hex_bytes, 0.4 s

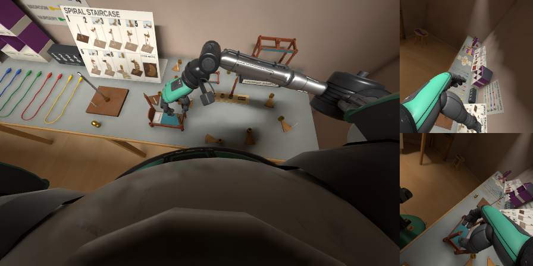R -80 422 254, -2 100 -3, -99 -2 -12, 27, tips 15 26 124, 23 68 125, 6 67 125, -10 40 66, -21 39 59. L -460 -83 289, -12 46 88, 92 -27 27, 96, tips 15 12 123, 21 -106 124, 4 -106 125, -13 -107 122, -28 -104 102. Base. Head -8 68. Camera 603, 0 93 37, 100 0 0

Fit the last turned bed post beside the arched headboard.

7E87C77007BD74B86DB76800800800800800800800800800800800800800800800800800800800800800000800800800800800800800800800800800800800800800800800800800800
